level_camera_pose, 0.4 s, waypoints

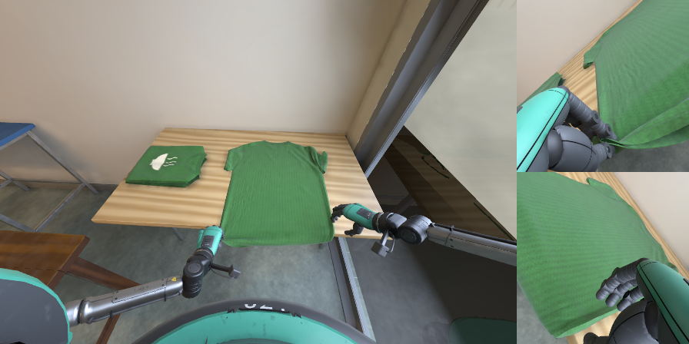R 298 583 289, -8 99 11, -57 -14 81, 41, tips 15 19 124, 21 75 125, 4 75 125, -13 76 121, -27 77 109. L -144 645 268, 0 94 34, -5 34 -94, 0, tips 14 -40 124, 22 -51 126, 5 -51 127, -12 -47 121, -28 -49 109. Base. Head 3 46. Camera 1464, 0 72 69, 100 0 0
R574646322492599511443486581041t500500500i500500500m500500500r500500500l500500500 L464661317500594534495534406000t500500500i500500500m500500500r500500500l500500500 B500500500 E500500

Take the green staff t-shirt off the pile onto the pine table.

R574650326496600501412496547041 Lt508458474i495526486m501515492
